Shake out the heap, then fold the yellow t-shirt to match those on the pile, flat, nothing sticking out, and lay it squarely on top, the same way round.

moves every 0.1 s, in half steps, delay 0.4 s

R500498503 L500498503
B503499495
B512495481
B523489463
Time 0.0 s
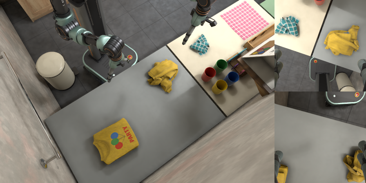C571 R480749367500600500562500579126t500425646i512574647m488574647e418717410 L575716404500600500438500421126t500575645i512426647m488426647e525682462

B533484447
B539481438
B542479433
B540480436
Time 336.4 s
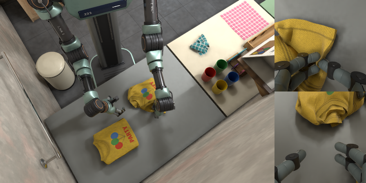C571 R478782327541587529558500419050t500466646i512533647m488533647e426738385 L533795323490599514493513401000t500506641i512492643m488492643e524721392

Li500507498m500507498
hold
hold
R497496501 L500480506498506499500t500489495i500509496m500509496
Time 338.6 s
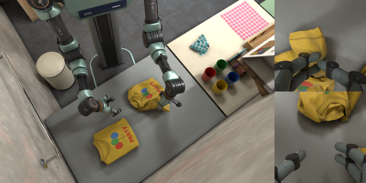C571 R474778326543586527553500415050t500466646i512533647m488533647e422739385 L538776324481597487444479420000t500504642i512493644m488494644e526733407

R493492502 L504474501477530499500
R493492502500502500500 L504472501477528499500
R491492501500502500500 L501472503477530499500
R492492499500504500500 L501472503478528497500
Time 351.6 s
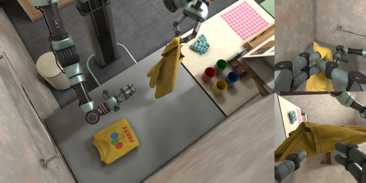C571 R499744336583491556493400495050t500466646i512533647m488533647e423711368 L545665359449541424417500556000t500504642i512494645m488494645e553705445

hold
hold
hold
R512496508501506496500
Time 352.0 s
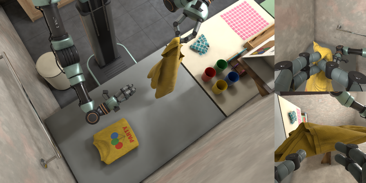C571 R499744336583491556493400495050t500466646i512533647m488533647e423711368 L545665359449541424417500556000t500504642i512494645m488494645e553705445

R525494514504510491500
R530492517505512489500
R529494514505512492500
R529494514505514492500
R527494513505514489500
R525496514505512489500
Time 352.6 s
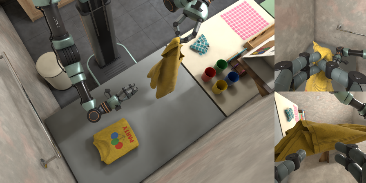C571 R502744337585487552489401494050t500466646i512533647m488533647e423713370 L544665359449541424417500556000t500504642i512494645m488494645e553705445

R523496513505512492500
R522496514505514492500
R522496514504512491500
R521496511502508494500
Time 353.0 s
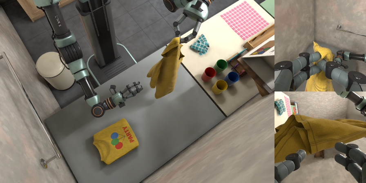C571 R508743339588479543481402492050t500466646i512533647m488533647e425715376 L545665359449541424417500556000t500504642i512494645m488494645e553705445

R521496511
R519496510
R519496510
R518496509
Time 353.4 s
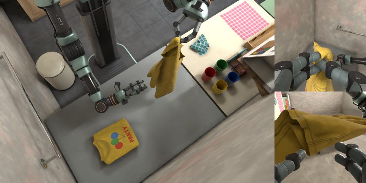C571 R513742341590473535475404490050t500466646i512533647m488533647e426717380 L545665359449541424417500556000t500504642i512494645m488494645e553705445

R518498509 L498498503
R516498508
R515496510
R513496509
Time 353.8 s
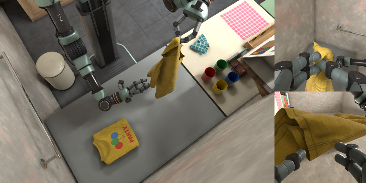C571 R517742343590473534475404490050t500466646i512533647m488533647e429717382 L545665359449541424417500556000t500504642i512494645m488494645e553705445

R513498509
hold
hold
hold
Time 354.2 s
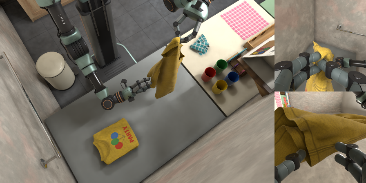C571 R521742345590473535474404490050t500466646i512533647m488533647e431717382 L545665359449541424417500556000t500504642i512494645m488494645e553705445

hold
hold
hold
R497496501
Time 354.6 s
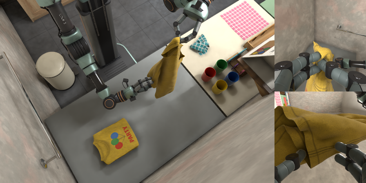C571 R523742345590473535475404490050t500466646i512533647m488533647e432717382 L545665359449541424417500556000t500504642i512494645m488494645e553705445

hold
hold
hold
hold
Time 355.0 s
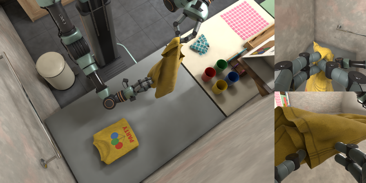C571 R522742345590473535475404490050t500466646i512533647m488533647e432717382 L545665359449541424417500556000t500504642i512494645m488494645e553705445

R501496503t500503499i500498499m500498499
R504496505t500510498i500493499m500493499
R507496504t500518495i500487497m500486497
R505496503t500525491i500480495m500480495
R503494502t500522492i500481495m500481495
R502494504t500516495i500485497m500485496
Rt500506500i500493499m500492499
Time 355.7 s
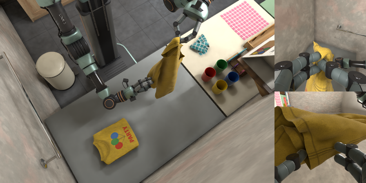C571 R523742345590473535475404490044t500470645i512531646m488531646e432717383 L545665359449541424417500556000t500504642i512494645m488494645e553705445

Rt500498504i500499502m500499502
Rt500495504i500501502m500501502
Rt500495504i500502502m500502502
Rt500493504i500504502m500504502
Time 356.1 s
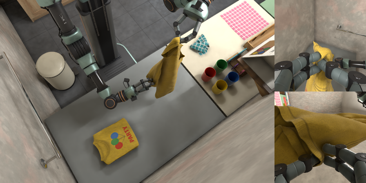C571 R524741345590473535475404490000t500496637i512510641m488510641e433717383 L545665359449541424417500556000t500504642i512494645m488494645e553705445

Rt500496504i500502503m500501503
Rt500498503
Rt500501502i500499502
Rt500503501i500496501m500496501
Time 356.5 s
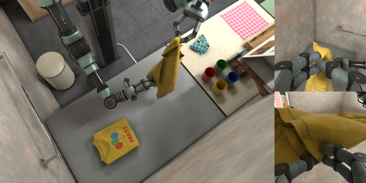C571 R524741346590473535475404490000t500492641i512510643m488510644e433717383 L545665359449541424417500556000t500504642i512494645m488494645e553705445

Rt500504500i500495500m500495500
Rt500505500i500494500m500494500
Rt500505500i500494500m500494500
Rt500505500i500494500m500494500
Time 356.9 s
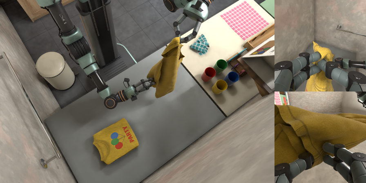C571 R524741346590473535475404490006t500489645i512512646m488511647e433717383 L545665359449541424417500556000t500504642i512494645m488494645e553705445

Rt500506499i500494499m500494499
Rt500507497i500494497m500494497
Rt500517491i500486493m500486493
Rt500525485i500480489m500479489
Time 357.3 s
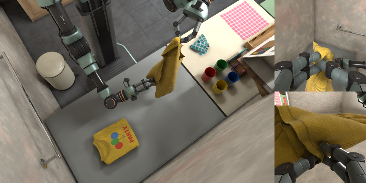C571 R524741346590473535475404490000t500493646i512507647m488506647e433717383 L545665359449541424417500556000t500504642i512494645m488494645e553705445

Rt500527483i500478488m500477488
Rt500526484
hold
Ri500480489
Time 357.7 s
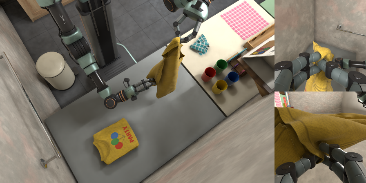C571 R524741346590473535475404490000t500494646i512505647m488505648e433717383 L545665359449541424417500556000t500504642i512494645m488494645e553705445

hold
hold
hold
hold
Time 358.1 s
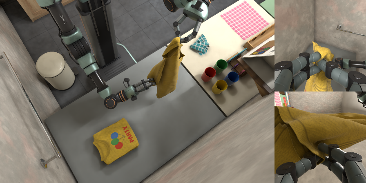C571 R524741346590473535475404490000t500496645i512504647m488503647e433717383 L545665359449541424417500556000t500504642i512494645m488494645e553705445

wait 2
R481486497499498502500 L503498514498504499500
R464476493498498503500 L509498527498506499500
R455470492496496507500 L511500534500506500500
R457468496497496508500 L510500533499506502500
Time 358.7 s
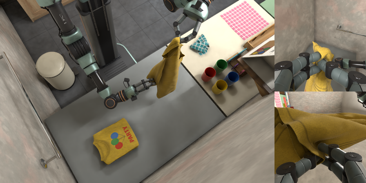C571 R524741346590473535475404490000t500496645i512504647m488503647e433717383 L545665359449541424417500556000t500504642i512494645m488494645e553705445

R458466494497496508500 L508502532499508502500
R457466496498498506500 L508504532500508500500
R460466495497498505500 L506504530500508500500
R461464498497496505500 L506502530500508500500
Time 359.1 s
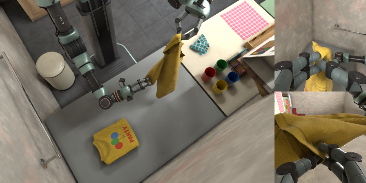C571 R518737344590477537478403492000t500496645i512504647m488503647e427719385 L547665364447541426419500558000t500504642i512494645m488494645e558705451

R461462501497496505500 L504502531500508500500
R463462502498496506500 L504504531500506500500
R465460503498496506500 L504506531500506500500m500515493
R463458505496496507500 L502506533500508500500
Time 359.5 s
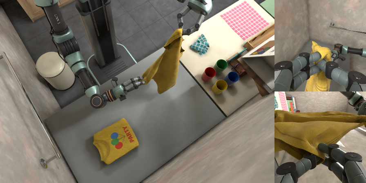C571 R509730343590482539484402493000t500496645i512504647m488503647e418721387 L548666370442540429422500563000t500504642i512494645m488494645e564703459

R466458509496496507500 L501506532500508500500
R470458509497496505500 L499504531500506500500
R470456509498496506500 L497506529501506498500t500483490
R470454509496494507500 L497506529501508498500
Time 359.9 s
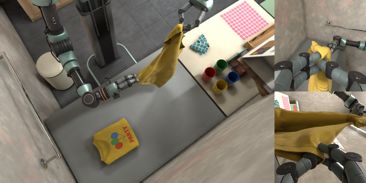C571 R502723343590487542489401495000t500496645i512504647m488503647e410721387 L550668376439541432425500567000t500504642i512494645m488494645e568701468

R469452511495494508500 L496508531501508498500
R471452512495494508500 L496508531501508498500
R471450515495494508500 L496510531501508498500
R470448516495494508500 L496510531502508497500
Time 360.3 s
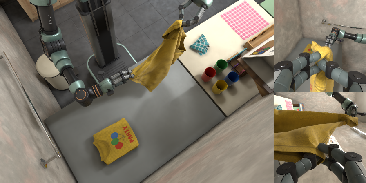C571 R496714345589493544494400497000t500496645i512504647m488503647e402720386 L550669382436541435429500570000t500504642i512494645m488495645e572699476

R469446518495494508500 L495512533502506497500
R471446519495494508500 L492512531501506498500
R472444520495494508500 L491512532501508498500
R472444520496494507500 L492512531501508498500
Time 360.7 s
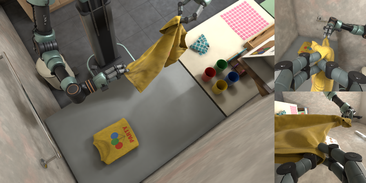C571 R490705347588501548501400501000t500496645i512504647m488503647e394717383 L549671388433543439433500574000t500504642i512494645m488495645e574696484

R472440520497494508500 L491514532502508497500
R473440523496494509500 L491516532502506497500
R475438524495494508500 L491516532501506498500
R476442525496494507500 L489514531501508498500
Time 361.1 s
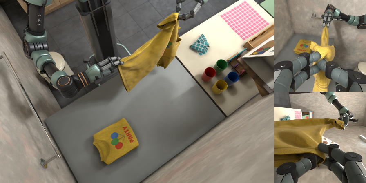C571 R485694351585509551507400505000t500496645i512504647m488504647e384712378 L548674394431545443436500577000t500504642i512494645m488495645e576691493

R485462519497496505500 L491508521
R495486508
hold
R498498499501500498500
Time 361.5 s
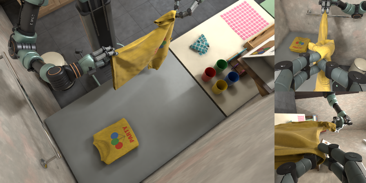C571 R479682355582516554513401509000t500496645i512504647m488504647e375703372 L546678401429546447440500580000t500504642i512494645m488495645e578684503

hold
hold
hold
R498500503
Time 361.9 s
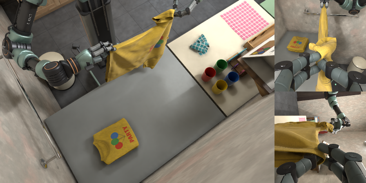C571 R478679357581518555515402510000t500496645i512504647m488504647e372698369 L546679402428547448441500581000t500504642i512494645m488495645e578681506

L498498503
L498498506
hold
L498498503
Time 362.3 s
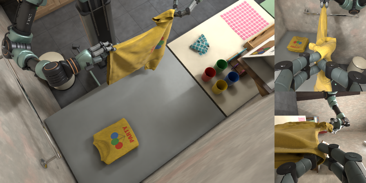C571 R478679357582517555514401509000t500496645i512504647m488504647e371698369 L546679402428547448441500581000t500504642i512494645m488495645e578681506

hold
hold
hold
hold
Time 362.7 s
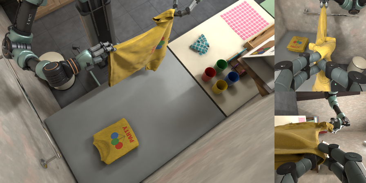C571 R478679357582517555514401509000t500496645i512504647m488504647e372698369 L546679402428547448441500581000t500504642i512494645m488495645e579680507

hold
hold
hold
hold
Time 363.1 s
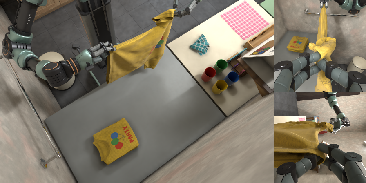C571 R478679357582517555514401509000t500496645i512504647m488504647e372698369 L546679402428547448441500581000t500504642i512494645m488495645e579680506

hold
hold
hold
hold
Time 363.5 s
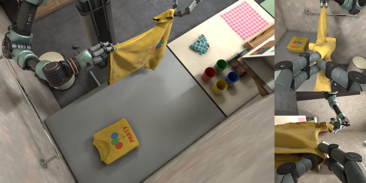C571 R478679357582517555514401509000t500496645i512504647m488504647e372698369 L546679402428547448441500581000t500504642i512494645m488495645e579680506

hold
hold
hold
hold
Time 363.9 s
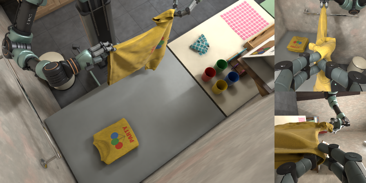C571 R478679357582517555514401509000t500496645i512504647m488504647e372698369 L546679402428547448441500581000t500504642i512494645m488495645e579680506

hold
hold
hold
hold
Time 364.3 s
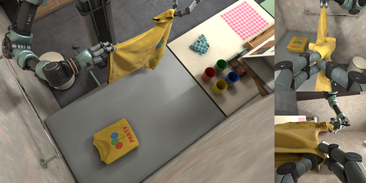C571 R478679357582517555514401509000t500496645i512504647m488504647e372698369 L546679402428547448441500581000t500504642i512494645m488495645e579680506

hold
hold
hold
hold
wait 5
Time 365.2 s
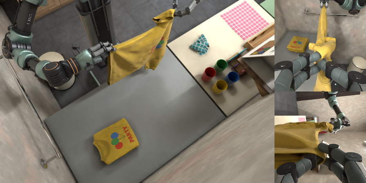C571 R478679357582517555514401509000t500496645i512504647m488504647e372698369 L546679402428547448441500581000t500504642i512494645m488495645e579680506

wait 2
R484500521501496498500 L485500523499508504500
R469502540501490498500 L474502543500516512500
R461506549502488497500 L468506553500520514500
R461510549502488497500 L468506553498520513500
R464516544502488497500 L469510547498520513500
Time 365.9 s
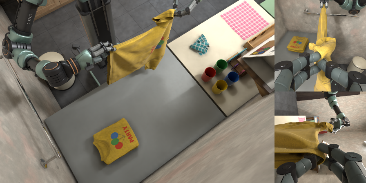C571 R478679357582517555514401509000t500496645i512504647m488504647e372698369 L546679403428546448442500581000t500504642i512494645m488495645e579680506

R466520540502488497500 L473512545498520513500
R471522534502488497500 L476514540500520514500
R471524534502488497500 L478516538500520514500
R475526531502488497500 L478518533498522513500
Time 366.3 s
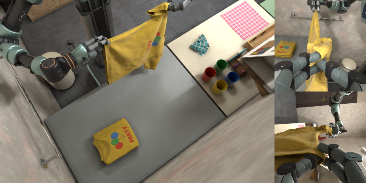C571 R471681367577515562512401509000t500496645i512504646m488504647e361690371 L539680413418539459454495588000t500504642i512494645m488495645e580668515

R476528530502488497500 L481520533500520512500
R478534526501490498500 L483524530499512509500
R476542525 L483532530
R478550526 L484542528499502502500m500515492
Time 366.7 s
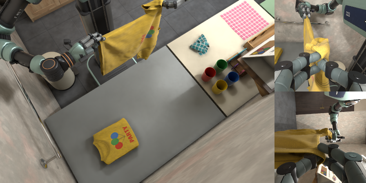C571 R465686374572512568508401508000t500497645i512503646m488504647e355683373 L534683420409530471467492594000t500504642i512494645m488495645e579669517

R479556525499498502500 L485550526499502502500i500516492
R482562520500496500500 L486556525498500503500
R486564515 L487558520498500503500
R490560512499496502500 L491556513
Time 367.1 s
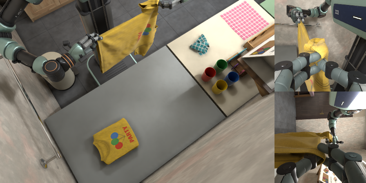C571 R461694379569510572507401507000t500497645i512503646m488504648e353686378 L531689426406525477475491596000t500504642i512494645m488495645e575675518

R492556509 L495552508497500501500
R498550499498502503500 L502546501502496494500
R507542490498508503500 L509538489504492486500
R513536480496510502500 L516534475507488483500
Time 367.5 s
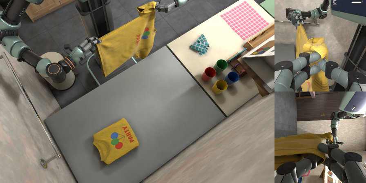C571 R458707382568510573507400507000t500497645i512503646m488504648e355693386 L528701430405522477475491596000t500504642i512494645m488495645e571679521

R520534470495510504500 L523532465508488481500
R525532462495510504500 L529530457508488481500
R527532458497512505500 L532530451505488482500
R529532457497512505500 L533532450505488482500
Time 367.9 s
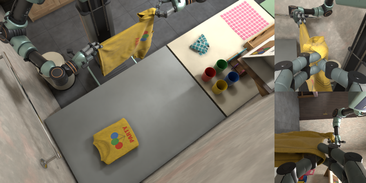C571 R459717382569512571509401508000t500497645i512503646m488504648e359701393 L530710429407527474471492595000t500504642i512494645m488495645e565687521

R527532458495512504500 L531534453507488483500
R526534460492510504500 L529534457504486486500
R524534463491510506500 L526536460499484490500
R526534464490508508500 L528538461498482492500
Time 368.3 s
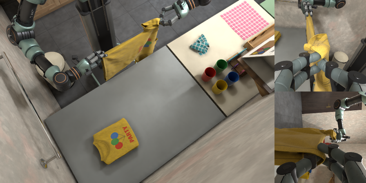C571 R464724373574516565512401510000t500497645i512503646m488504647e367708394 L536717420414540468462492592000t500504642i512494645m488495645e561697515

R526534464489508510500 L529540459496480492500
R526536460489510510500 L527540458496480492500
R526536460488510507500 L529542457497480493500
R526536460488508507500 L529540457497482493500
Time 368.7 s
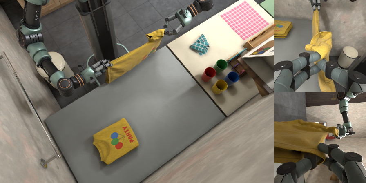C571 R470731365578521559516402513000t500497645i512504646m488504647e375713393 L542725410421548461452493588000t500504642i512494645m488495645e557706506

R526536460489508510500 L527540458497482493500
R528534461489510510500 L529540459498480492500
R528534461490510508500 L529542459498480492500
R528534461488510507500 L527540458496480492500
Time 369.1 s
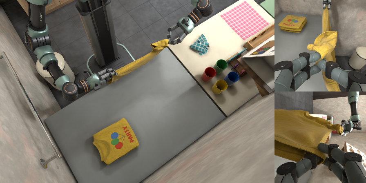C571 R476739356580530552523405520000t500497645i512504647m488504647e383716391 L549734400430550449440498580000t500504642i512494645m488495645e552711501

R526534460487510508500 L527540458497480493500
R525534462487508508500 L527538458498482492500
R526536460487508508500 L527540458501484491500
R529534459487506508500 L527540458501486491500
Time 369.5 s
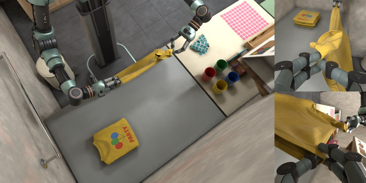C571 R482747347581538545530408524000t500497645i512504647m488504647e391718389 L555743391440552440430502572000t500504642i512494645m488495645e548715495

R528534461486506510500 L527538458501486491500
R529534459485508509500 L529540457501484491500
R526534460485508509500 L527540458503484492500
R527532463485506509500 L526536460503484492500
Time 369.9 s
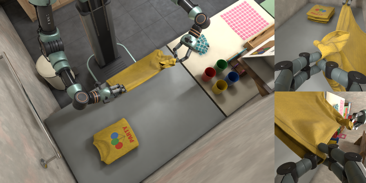C571 R487755339581546537536412530000t500497645i512504647m488504647e400719386 L561752382450555433422506563000t500504642i512494645m488495645e544718488

R528532461486506510500 L526536460502484489500
R527532463486508510500 L525536462502484489500
R524530463485508509500 L524534463501486491500
R524526468486508507500 L523530465503486492500
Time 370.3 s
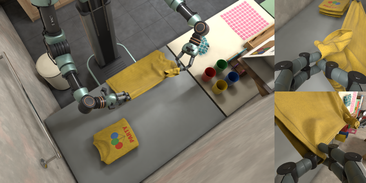C571 R493763330579554529543418537000t500497645i512504647m488504647e408719383 L567761373460558429417510555000t500504642i512494645m488495645e542719479

R523522469486506507500 L522526467503484492500
R521522471486506507500 L520524470502486494500
R519520472486506507500 L518524473501488496500
R518518473487504506500 L519522472501490496500
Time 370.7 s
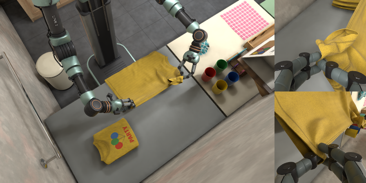C571 R499770322576562519550425542000t500497645i512504647m488504647e416718380 L573768364471561426412514546000t500504642i512494645m488495645e540720470

R518518476485504505500 L518522473501490496500
R518516476485504505500 L518518473501490496500
R515516477485504505500 L516518475501490496500
R515514477485504505500 L515516477501490496500
